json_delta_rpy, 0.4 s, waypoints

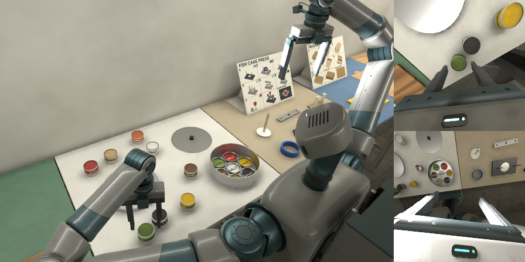R 338 -276 474, 0 0 -100, -34 -94 0, 128. L 370 345 79, -8 5 -100, -50 -87 0, 74. Camera -117 567 882, 60 -51 -61, -62 -79 5

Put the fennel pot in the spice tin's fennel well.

{"right": {"position": {"x": -0.8, "y": -0.3, "z": 0.4}}, "left": {"position": {"x": -0.5, "y": 1.0, "z": -37.4}}}
